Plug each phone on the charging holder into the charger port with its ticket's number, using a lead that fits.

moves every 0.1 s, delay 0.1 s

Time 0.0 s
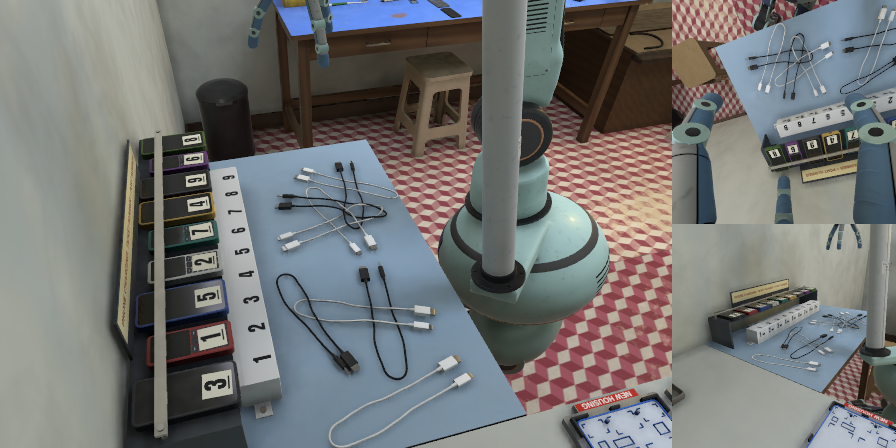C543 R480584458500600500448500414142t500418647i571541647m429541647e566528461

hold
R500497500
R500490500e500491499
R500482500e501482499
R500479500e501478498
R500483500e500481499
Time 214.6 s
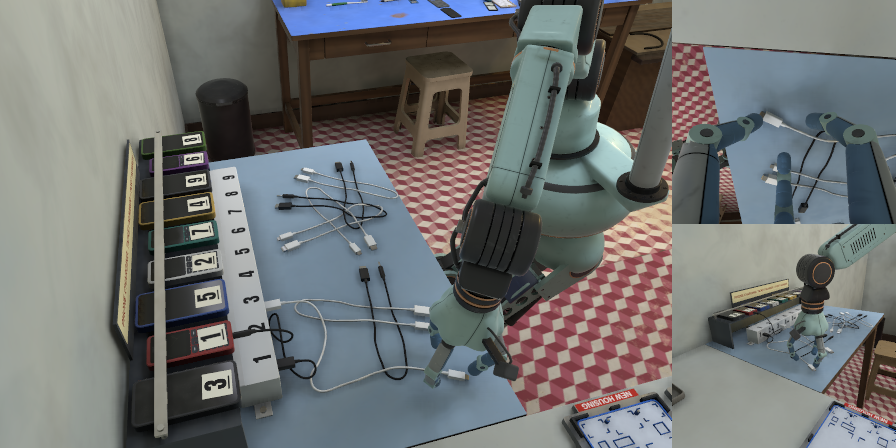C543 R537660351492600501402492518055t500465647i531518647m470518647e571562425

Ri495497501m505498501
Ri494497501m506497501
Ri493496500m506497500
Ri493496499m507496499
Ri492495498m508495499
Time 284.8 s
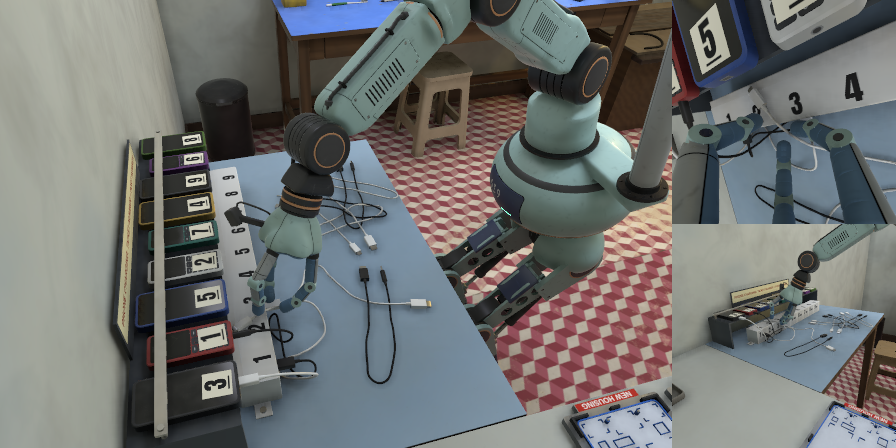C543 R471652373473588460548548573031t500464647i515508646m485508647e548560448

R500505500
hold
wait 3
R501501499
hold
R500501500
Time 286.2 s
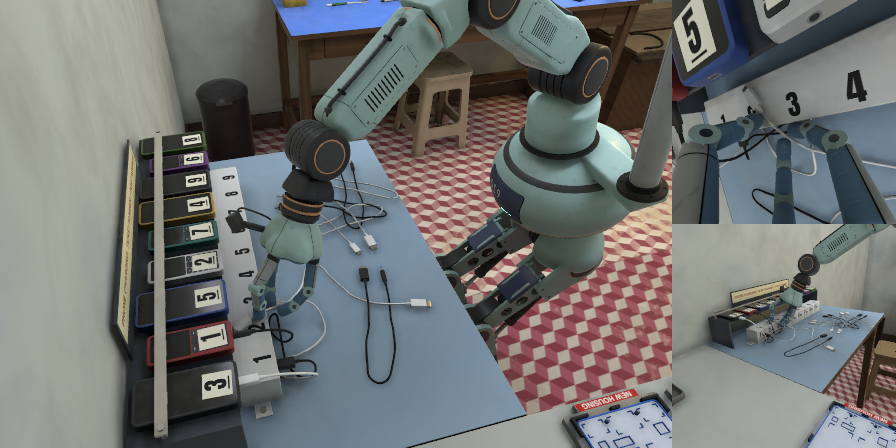C543 R471654373473588460548548573024t500464647i511506646m490506646e548561448

Ri493496497m507496497
hold
hold
hold
hold
R500497500
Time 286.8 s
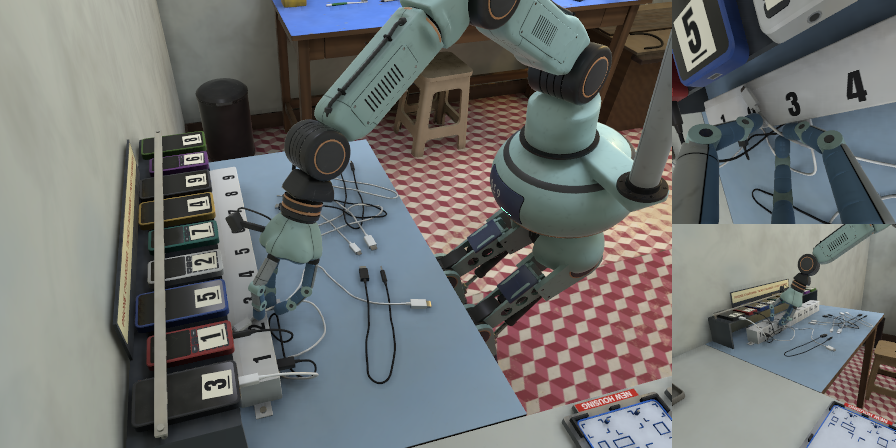C543 R471654373473588460548548573019t500464647i508502645m493502645e548561448

R501493500
R503488501
R506486502
R508485502
R509487502
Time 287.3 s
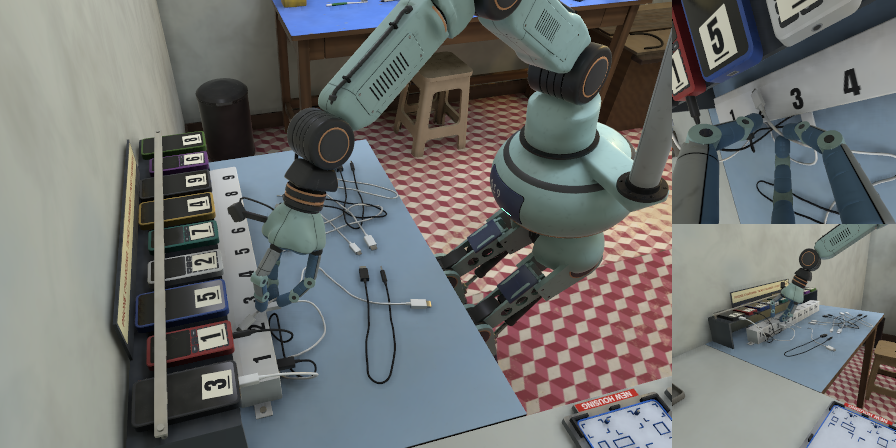C543 R473649373473588460548548573019t500464647i508502645m493502645e549558449

R509490502
R507494502
R504497502
hold
hold
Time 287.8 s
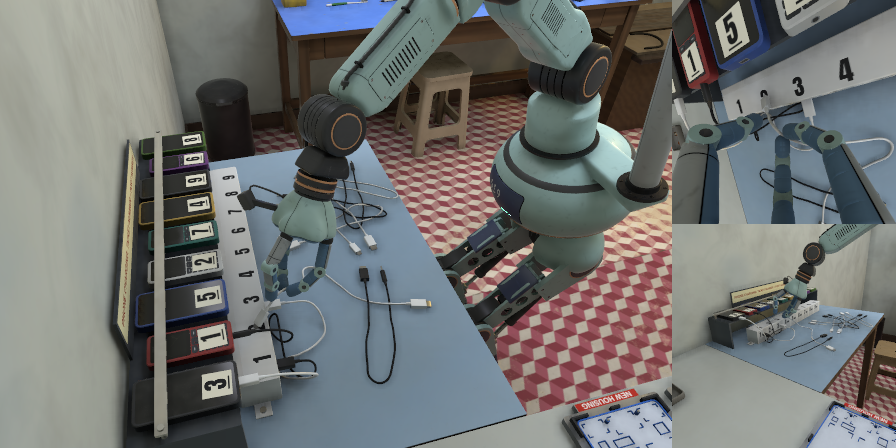C543 R477645374473588460548548573019t500464647i508502645m493502645e553553451

hold
hold
hold
hold
R506495502500498499500
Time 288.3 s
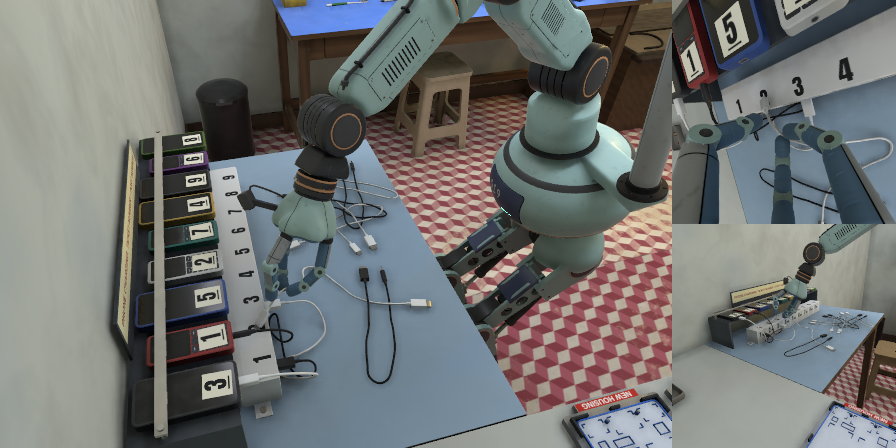C543 R477645374473588460548548573019t500464647i508502645m493502645e552553451

R513491504500495499500
R521490502500491500500
R526493497500487500500
R528499493500483500500
R527505490500481499500
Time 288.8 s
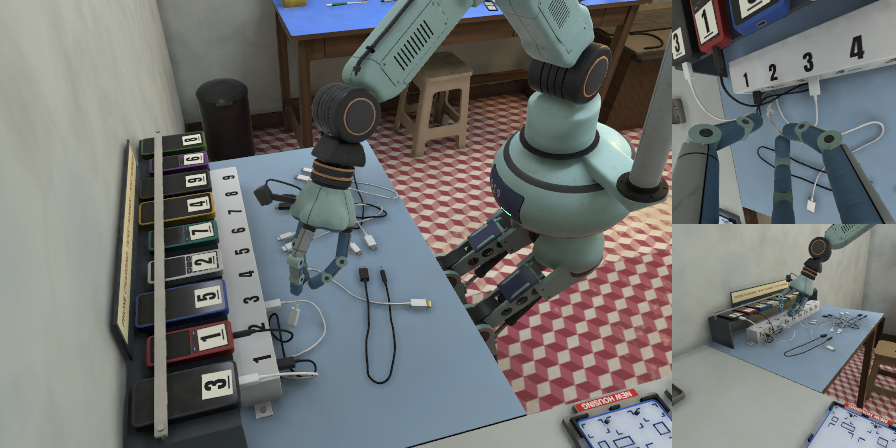C543 R486642374480588456536548580019t500464647i508502645m493502645e556548453

R524510488500481499500
R519514487500481500500
R512518489500482500500
R507520491500482499500
R504521495499483499500
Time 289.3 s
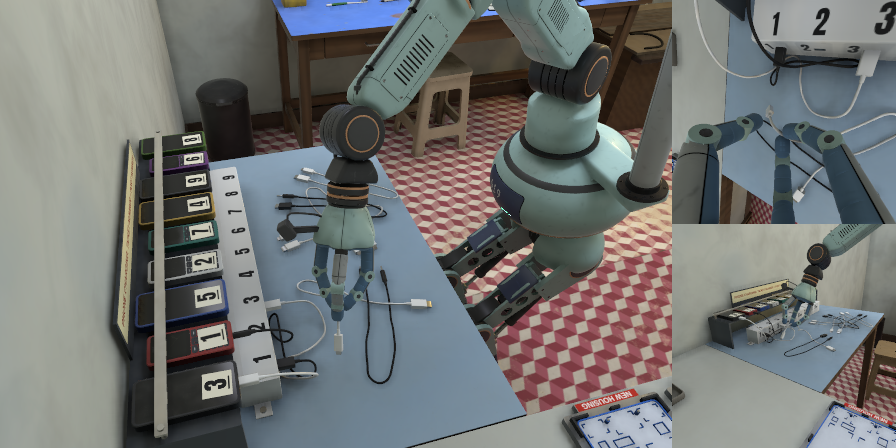C543 R497649368497588453506547588019t500464647i508502645m493502645e555550451

R501520499499486500500
R499519503500491500500
R499519505500496500500
R499517506
R499514507
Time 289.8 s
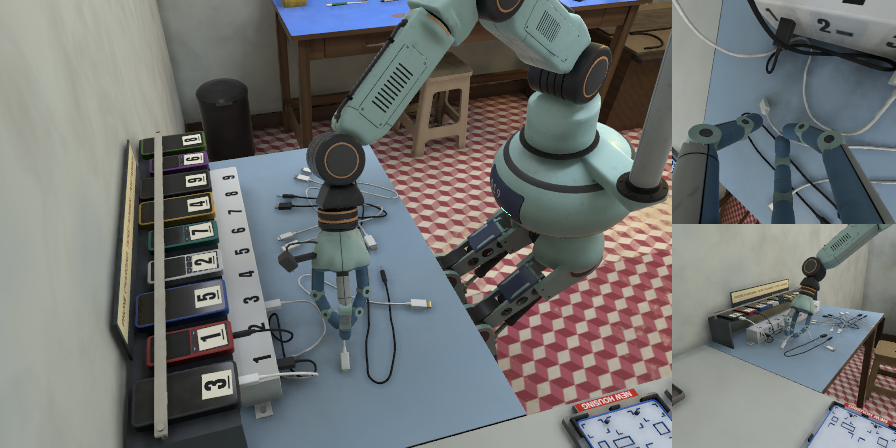C543 R498659369506588453491548587019t500464647i508502645m493502645e550558448

R499511507500500500500
R499509505
R499505503
R500502501
hold
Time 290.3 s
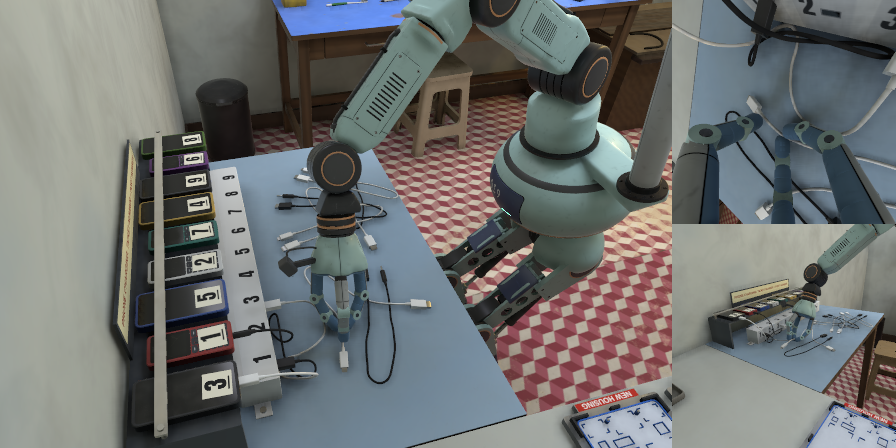C543 R497664371506588452490548587019t500464647i508502645m493502645e548560448

hold
hold
hold
Rt500502500i504505502m496505502
hold
hold
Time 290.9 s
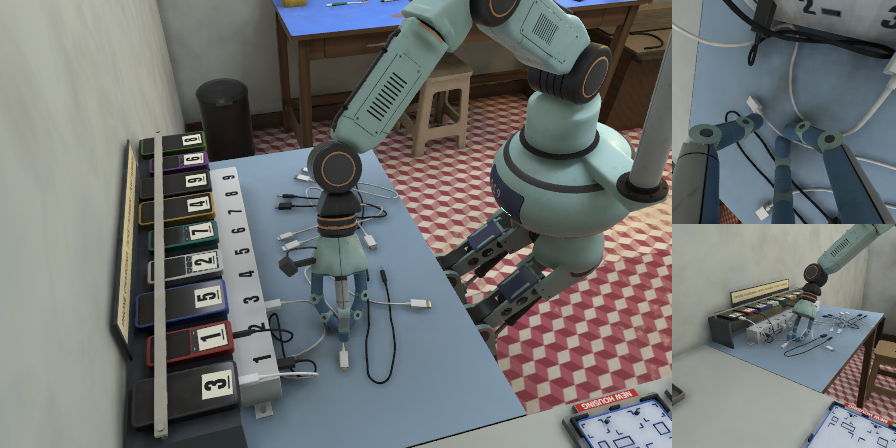C543 R497664371506588453491548587021t500465647i509504646m491504646e548560448

hold
hold
Rm499500500
hold
hold
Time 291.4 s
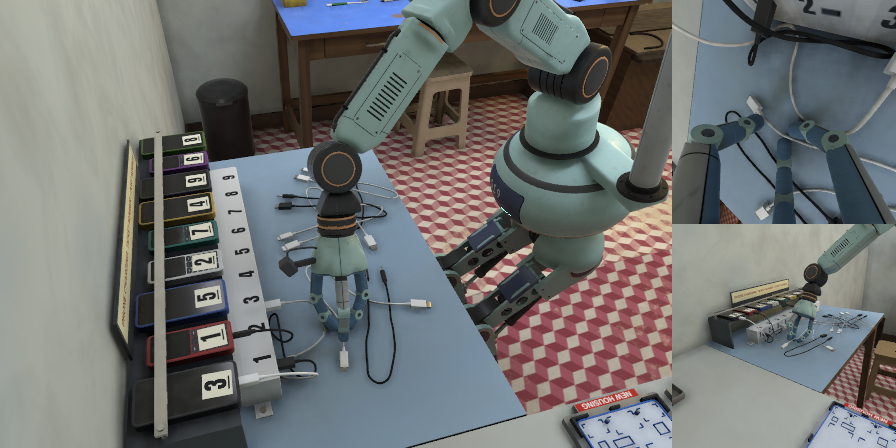C543 R497664371506588453491548587025t500466647i512507647m488507647e548560448

hold
R500496498
R500492496501500500500
R501493492506500500500
R501496489512500501500
R500498488515500501500
R500497488515500502500
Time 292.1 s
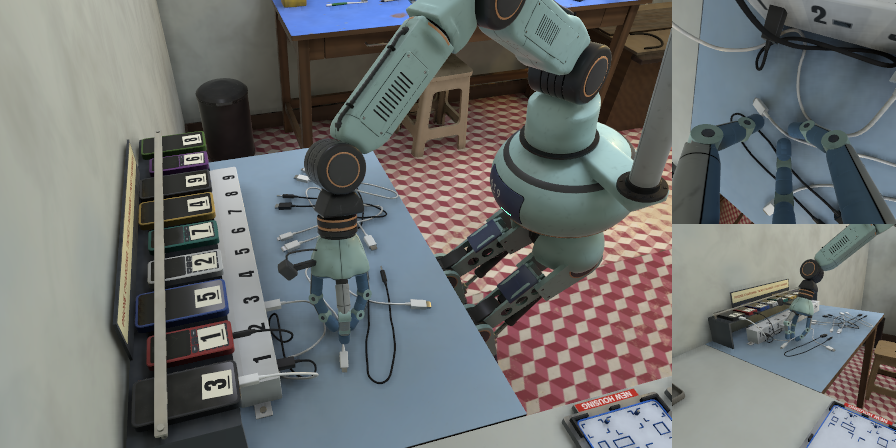C543 R498662369505592461490540591025t500466647i512507647m488507647e549561445

R500498488516500502500
R500498488516500501500
R500498488515501501500
R500498488515501502500
R500498488515500502500
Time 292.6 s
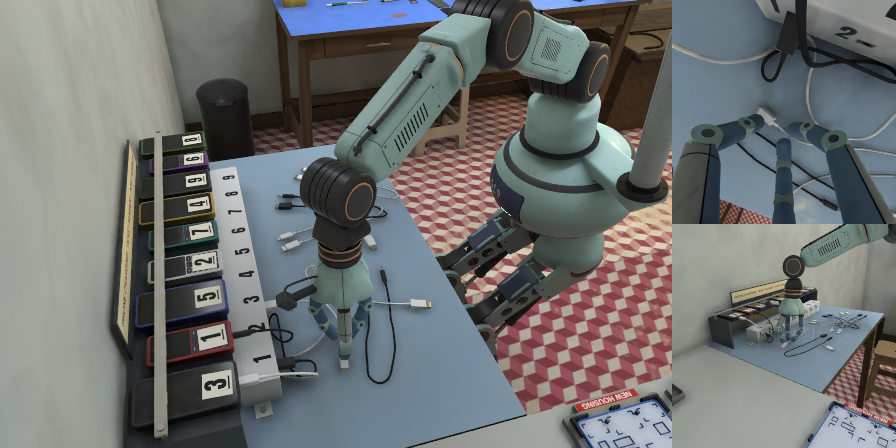C543 R498660363502599488490512599025t500466647i512507647m488507647e551573433

R500499489514500502500
R501500493509500501500
hold
hold
R499499500500500500500
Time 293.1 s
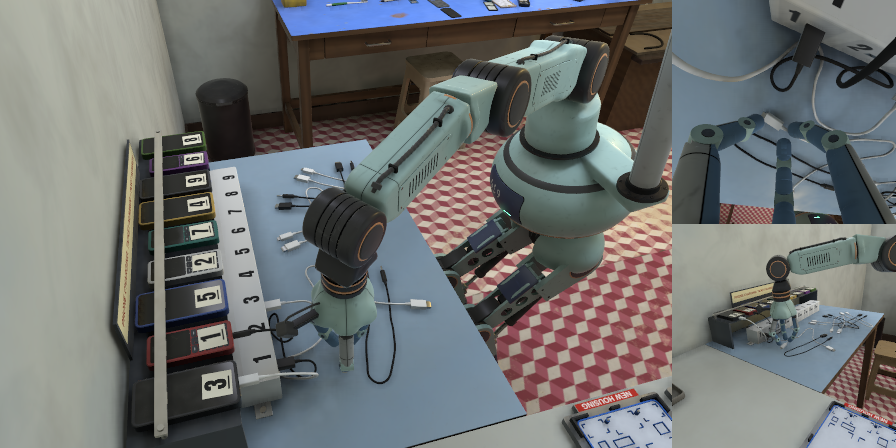C543 R498660360499600508491492599025t500466647i512507647m488507647e552592423

R500500500
hold
hold
R499501499498504500500
R499502499496508500500
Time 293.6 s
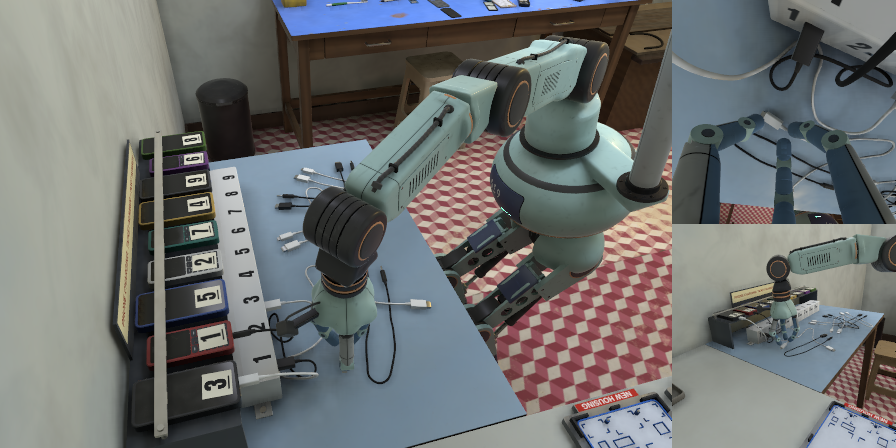C543 R498660360499600508491492599025t500466647i512507647m488507647e552592423

R500502500497506500500
R501503500
R502504499
R502504499
R502504500
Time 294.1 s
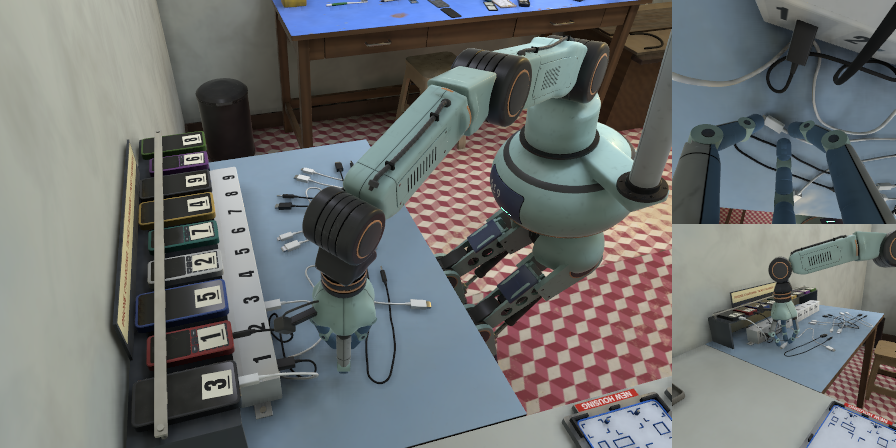C543 R498661359500600504498496600025t500466647i512507647m488507647e552589424

R501505500
R501505500
R501506500
R500504500
hold
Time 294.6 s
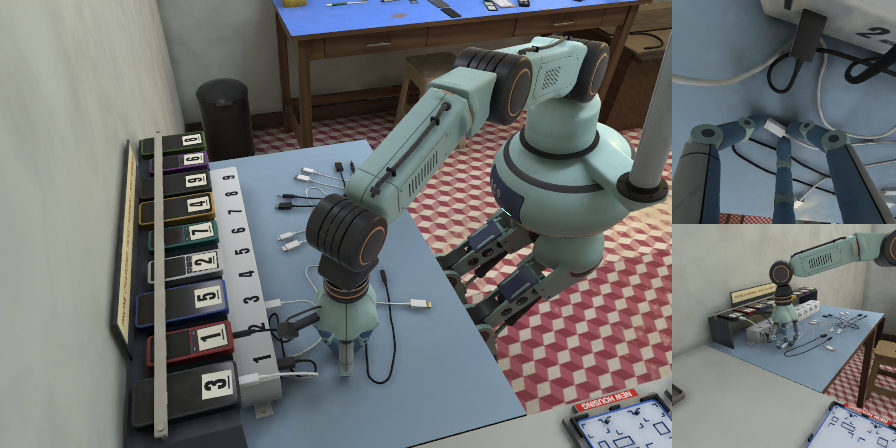C543 R499664359500600504498496600025t500466647i512507647m488507647e552588424

hold
hold
Ri494496499m506496499
Rt500501500
hold
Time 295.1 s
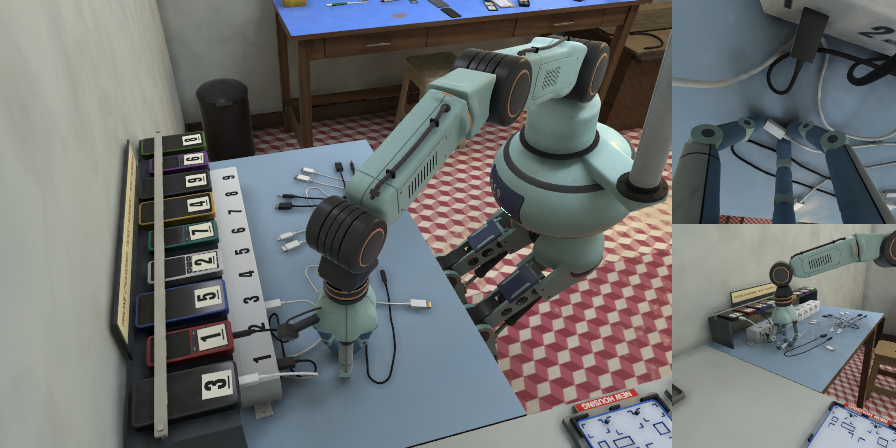C543 R499664359500600504498496600022t500466647i510506647m490505647e552589424

Ri493496497m506497497
Rt500502499i490495495m509497496
Ri489495494m511497494
Ri489496494m512498494
Rt500503499i489497494m512499494
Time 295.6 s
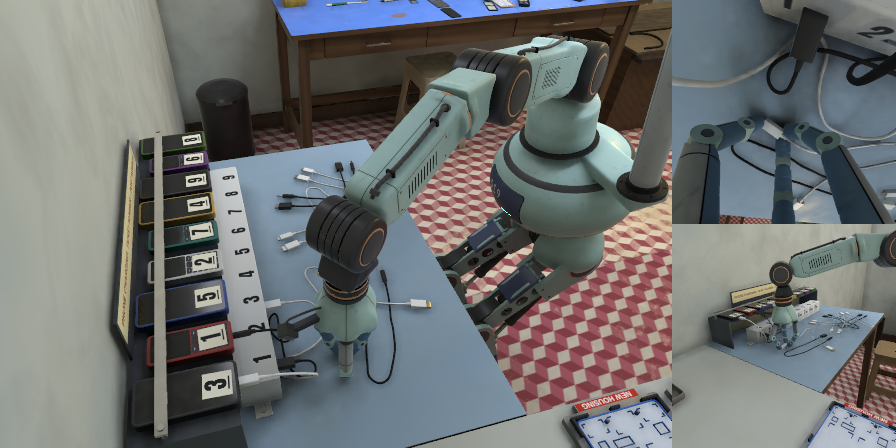C543 R499664359500600504498496600018t500466646i508503647m492503646e552589424

Rt500504499i488497494m513499494
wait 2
R500497501495500500500t500505499i492496496m507497496
R500495503488500500500t500512497i484492490m515492491
R500493505484500500500t500517494i478488484m522489485
R500493505482501500500t500514495i477489484m523490485
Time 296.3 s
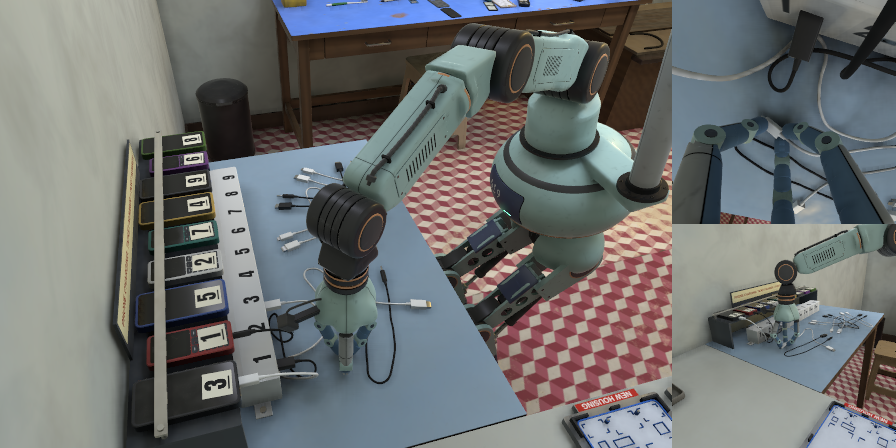C543 R499663360500600493498507600012t500473645i507501646m492501646e552581428

R500494504481501500500t500513495
R500495505481500500500
R500496505481500500500t500514495
R500498505481500500500
R500499504482500500500
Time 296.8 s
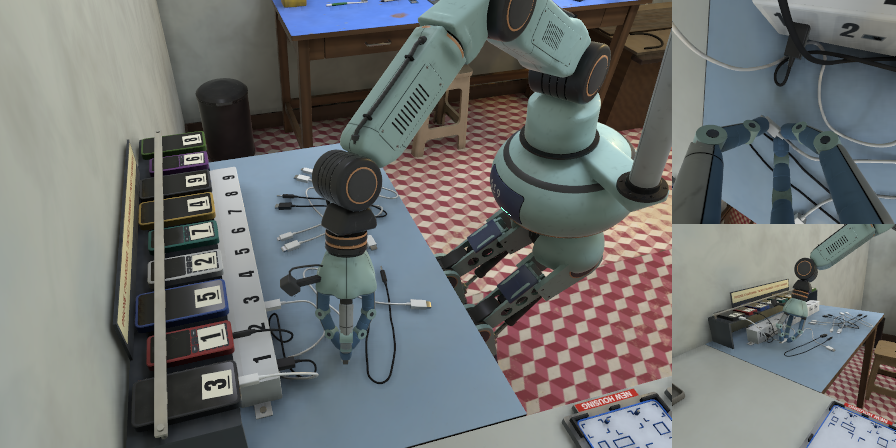C543 R499660361501591459499541591011t500472645i507500646m494500645e551563441

R499499504482500500500
R499499503484500500500
R499500503486500500500
R500500501492500500500
hold
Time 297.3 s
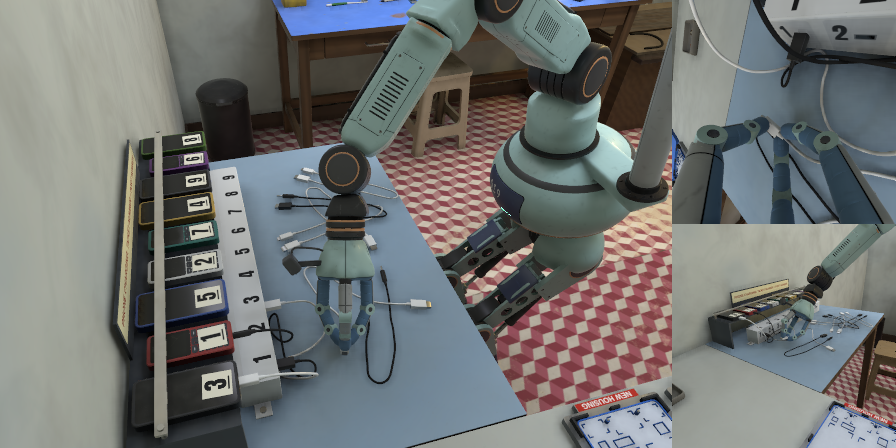C543 R499660362501576435499565576011t500472646i507500646m494500645e549558448

hold
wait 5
R500500499
hold
hold
hold
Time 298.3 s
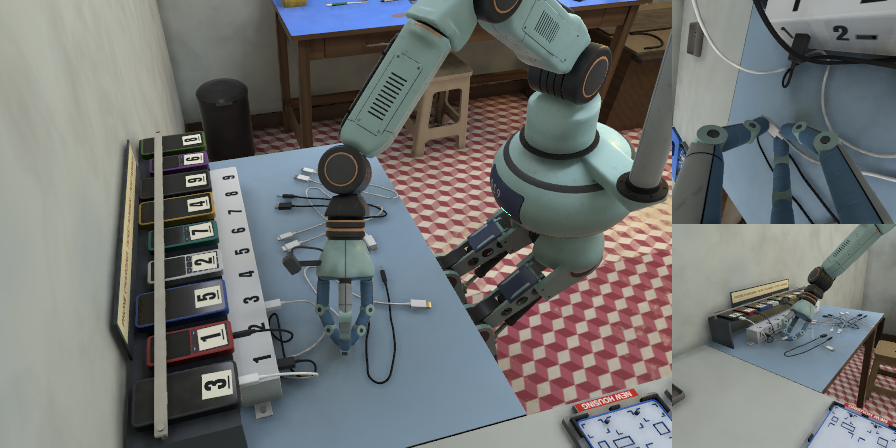C543 R499660361501575434499566575011t500472646i507500646m494500645e549559448

Rt500506502i486494492m514494492
hold
hold
Rt500504500i484495491m515497492
Rt500504500m515498492
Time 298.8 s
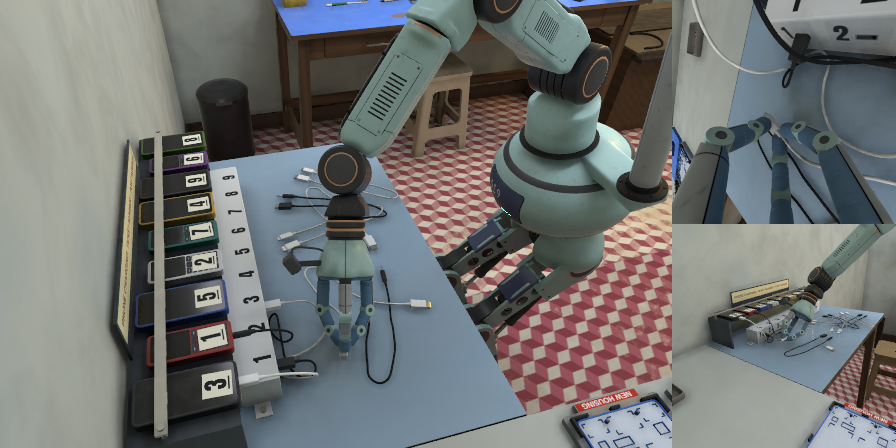C543 R499660361501575434499566575010t500475648i507499646m494497645e549559448

hold
Rt500505500m513499493
hold
hold
hold
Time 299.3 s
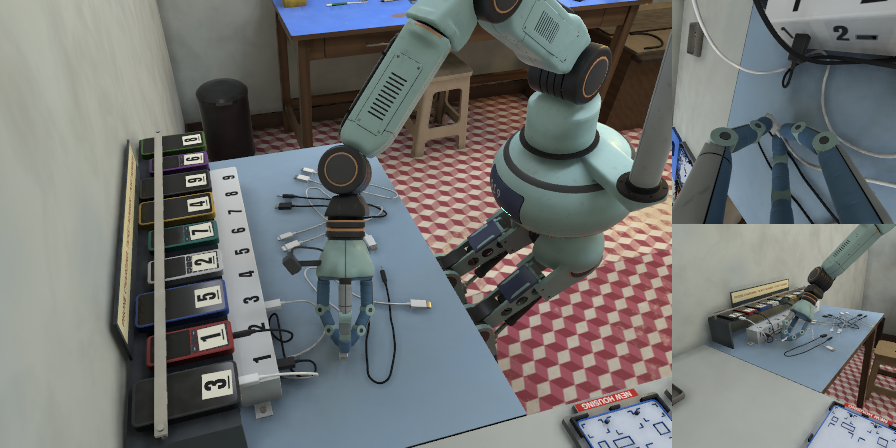C543 R499660361501575434499566575009t500476650i506500646m493498645e549559448

Rt500511498
hold
Rt500509499
Rt500506499m512497494
Ri485492490
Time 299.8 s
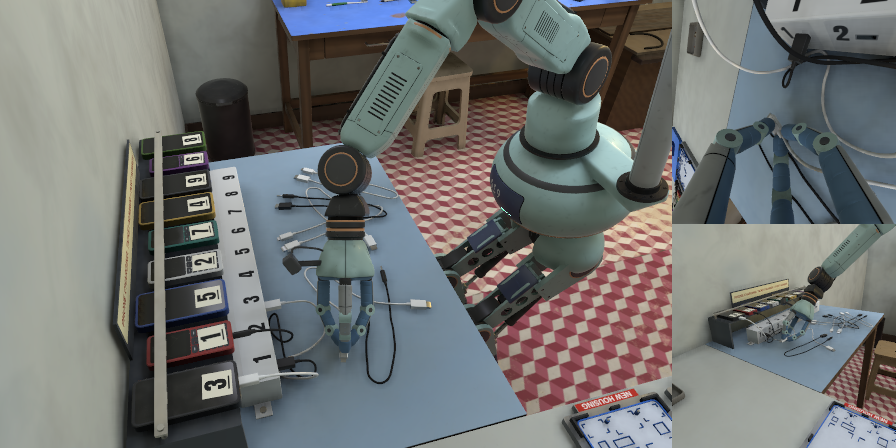C543 R499660361501575434499566575007t500479651i506501646m493499646e549559448

hold
Ri488494492
hold
hold
Rt500518493
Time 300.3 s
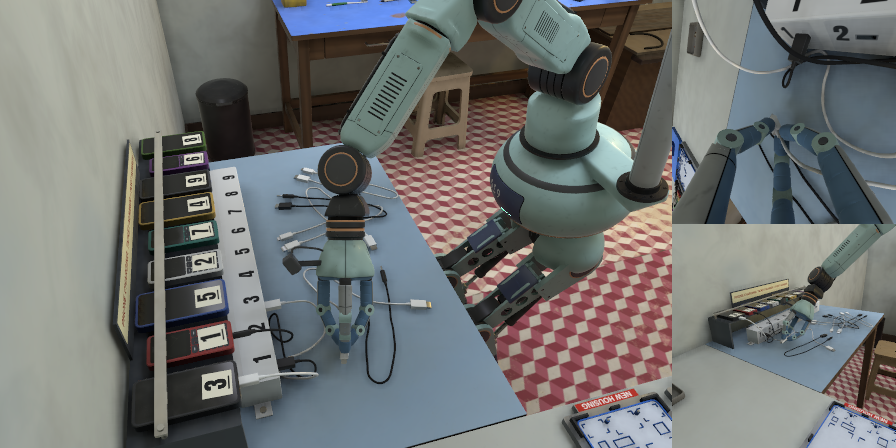C543 R499660361501575434499566575005t500479651i505500646m495500645e549559448

Rt500519491
Rt500519491
Rt500519490i492495495m509494494
Rt500519490
hold
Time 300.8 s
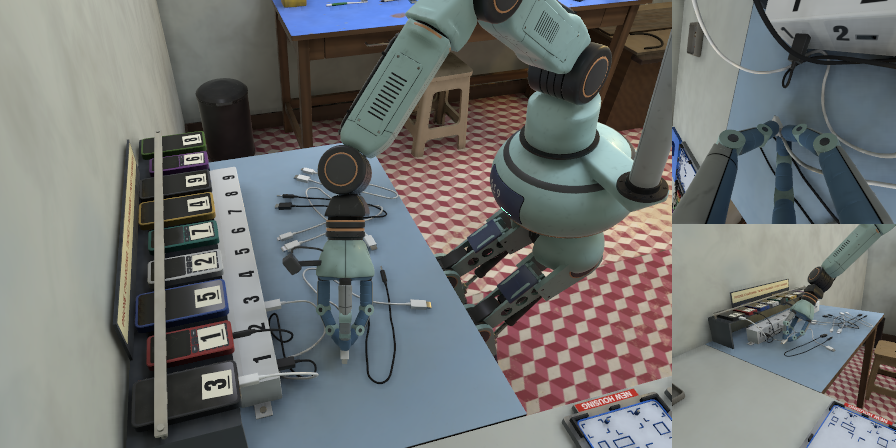C543 R499660361501575434499566575001t500485648i505503646m495503646e549559448

hold
Rt500506499
Rt500509498
Rt500509498
Rt500512496
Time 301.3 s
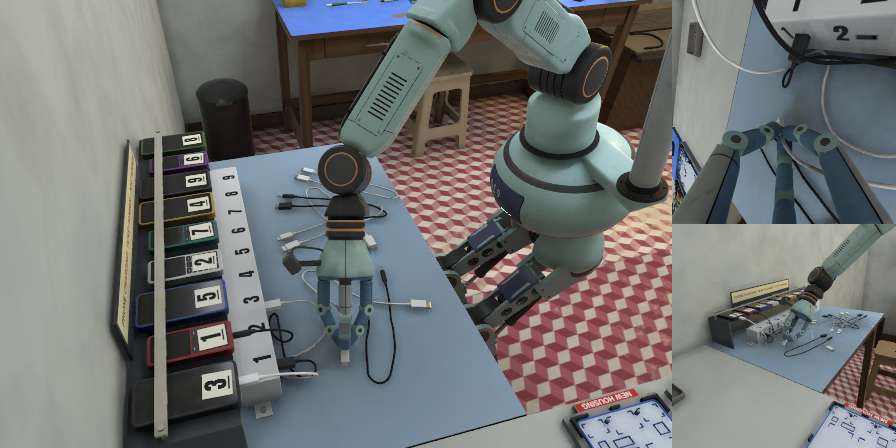C543 R499660361501575434499566575000t500488649i505504647m495504646e549559448

Rt500515493
Rt500508497i496497498m502497499
Rt500514493i488492492m510492493
Rt500520489i481487486m518488487
Rt500522487i478485483m521486484
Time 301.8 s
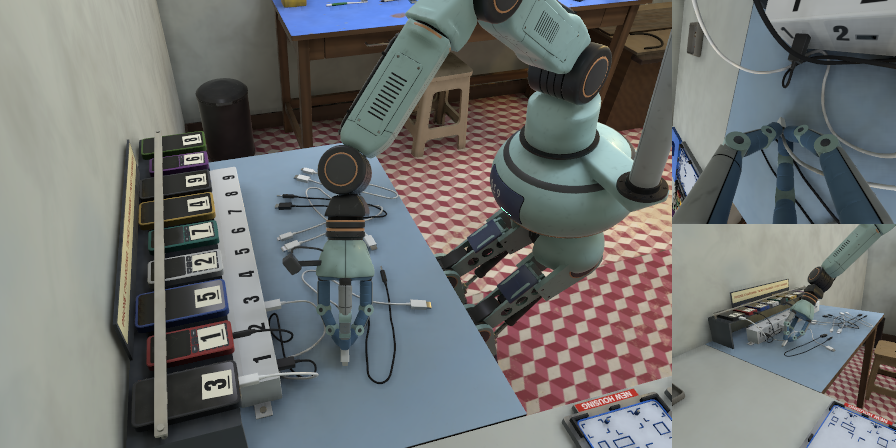C543 R499660361501575434499566575000t500489648i505505647m496505647e549559448

hold
Rm520486484
hold
hold
hold
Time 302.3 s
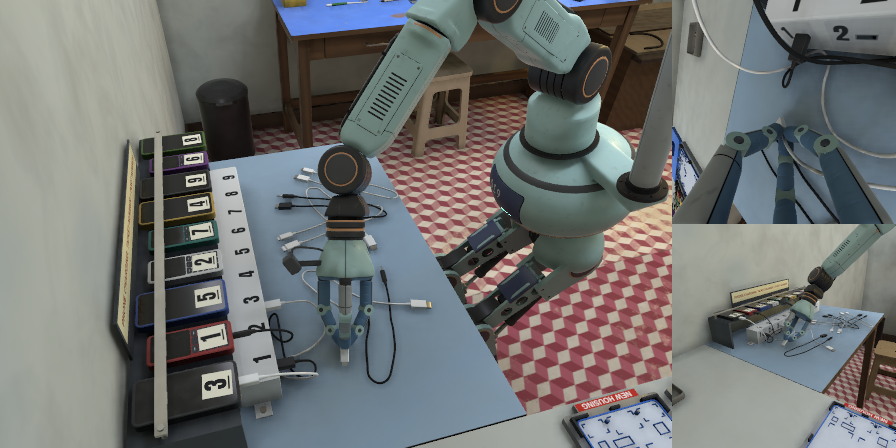C543 R499660361501575434499566575000t500491648i504505647m496505646e549559448

hold
hold
hold
hold
hold
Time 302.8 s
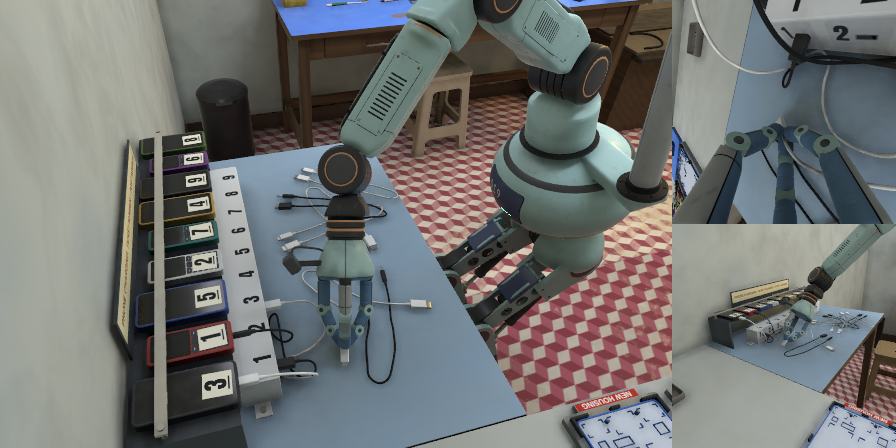C543 R499660361501575434499566575000t500491648i504505647m496505646e549559448

hold
hold
hold
hold
hold
hold
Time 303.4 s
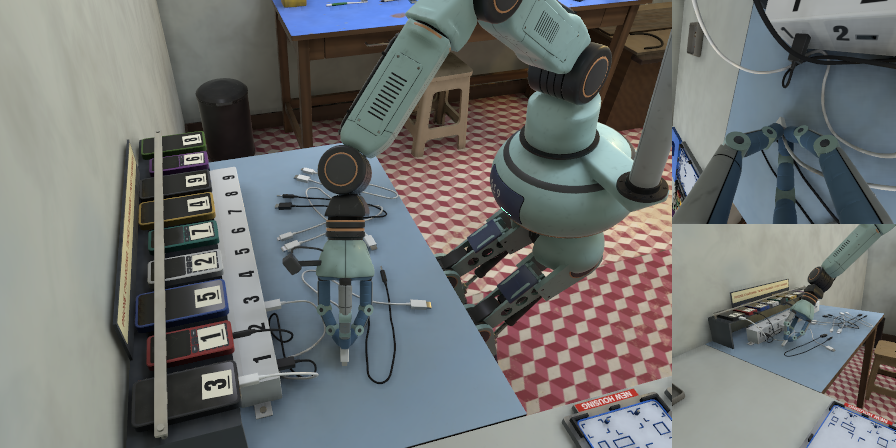C543 R499660361501575434499566575000t500491648i504506647m496505646e549559448

hold
hold
hold
hold
hold
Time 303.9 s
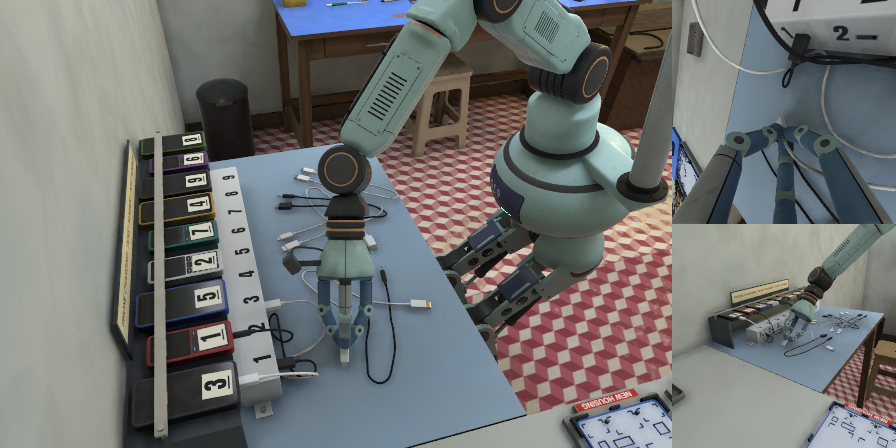C543 R499660361501575434499566575000t500491648i504506647m496505646e549559448

hold
hold
hold
hold
hold
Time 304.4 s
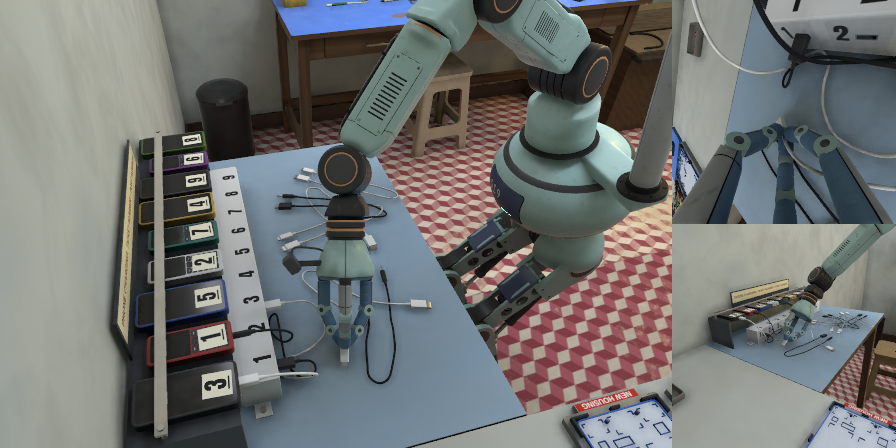C543 R499660361501575434499566575000t500491648i504506647m496505646e549559448

hold
hold
hold
hold
hold
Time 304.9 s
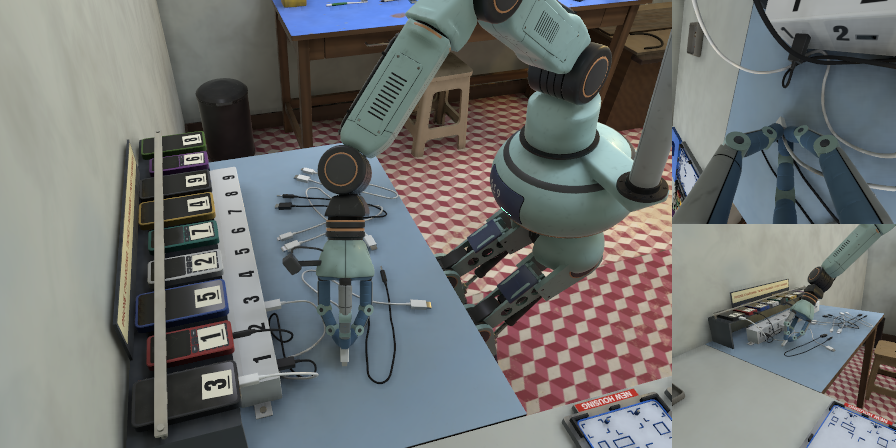C543 R499660361501575434499566575000t500491648i504506647m496505646e549559448

hold
hold
hold
hold
R497484502500506502500
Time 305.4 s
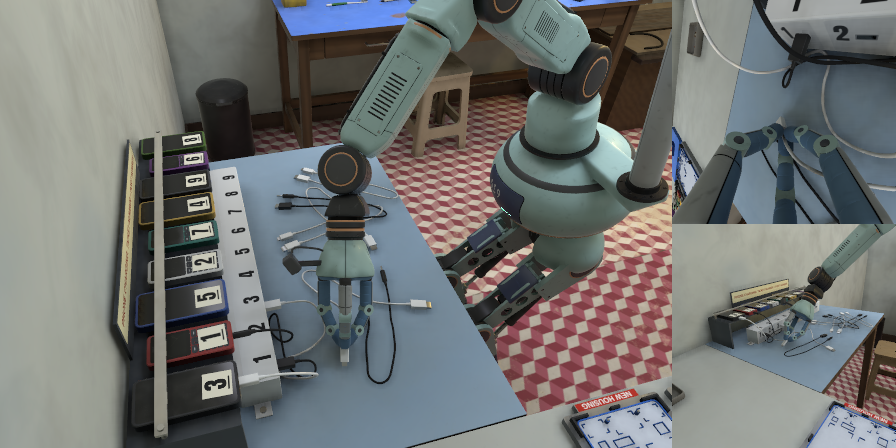C543 R499660361501575434499566575000t500491648i504506647m496505646e549559448

R493468503500513505500
R490462505500521507500
R487464505500527509500
R485471505498530509500
R484478506496530509500
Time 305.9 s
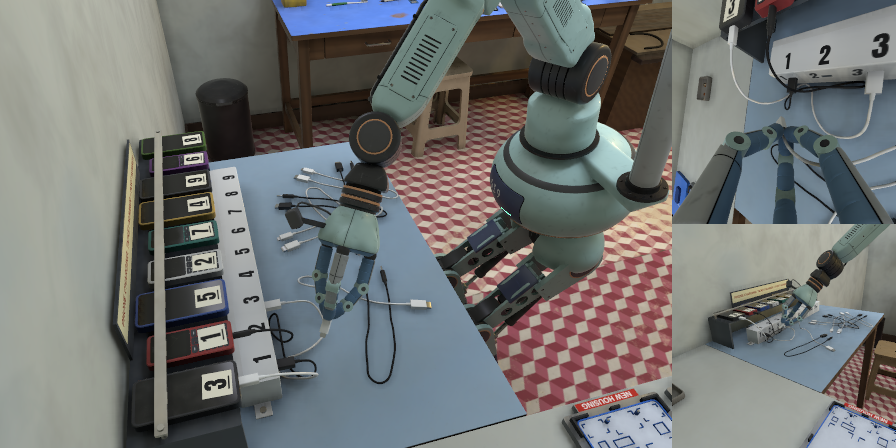C543 R493643363470573438517568572000t500491648i504506647m496505646e558547452

R485486507495527509500
R486491505494524508500
R485495504491523509500
R483498505489525511500
R480501504487525513500
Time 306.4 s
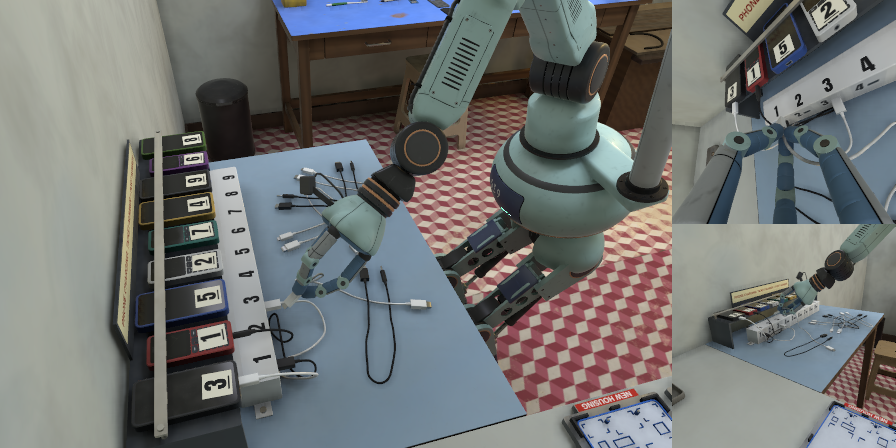C543 R483637367434558453536580549000t500491648i504506647m496505646e564544450

R478504503485524514500
R477507503484521514500
R478510502485517513500
R482510501488512511500
R491506500
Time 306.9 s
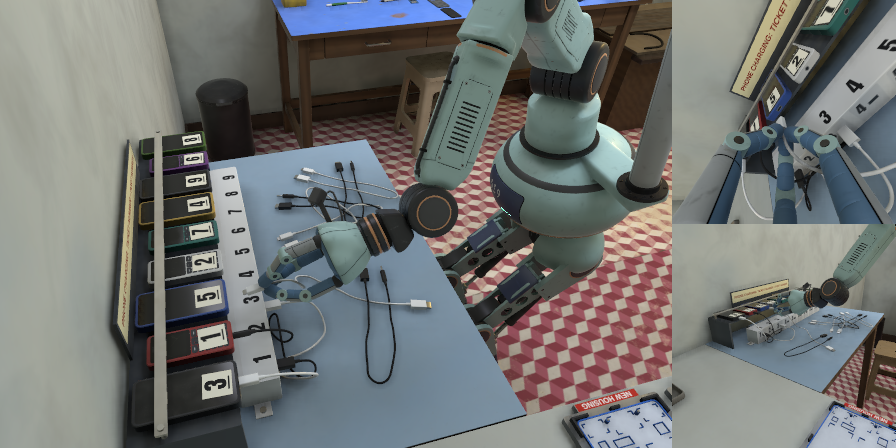C543 R471639369409530471528595511000t500491647i504506647m496505646e560556439

hold
hold
R500500500
hold
hold
hold
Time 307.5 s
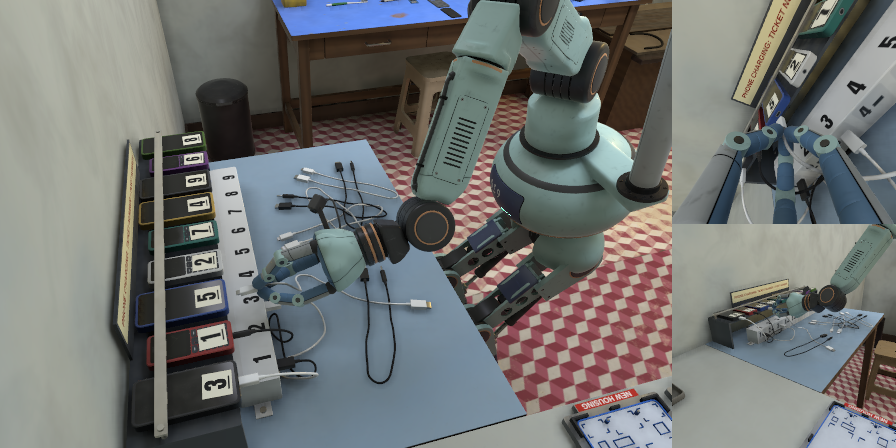C543 R469640368408526472525597507000t500491647i504506647m496505646e559560436

hold
hold
hold
hold
hold
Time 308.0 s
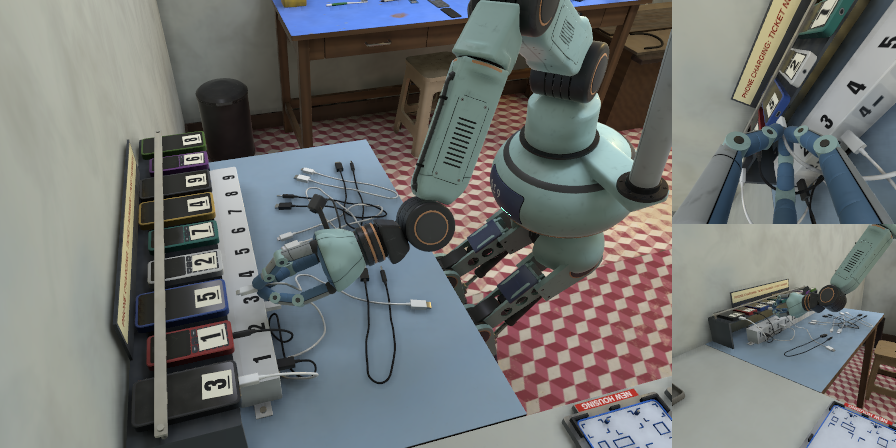C543 R469640369408526472525596507000t500491647i504506647m496505646e559560436

R496503498499500506500
R492505497498500510500
R494505497499500508500
hold
hold
